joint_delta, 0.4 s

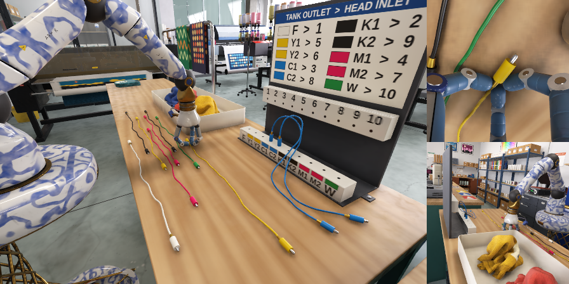R joints -23 48 -14 93 16 41 5, 557 121 819, 1 1 -100, 100 -5 1, 8, tips 0 -16 132, 14 8 132, -4 3 132. Torso joints 528. Base. Camera 297 -583 1190, 41 80 -44, 88 -47 -3

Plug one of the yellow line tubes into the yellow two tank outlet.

R500502501500501499500492t500506498i492496496m507496495 B500500500
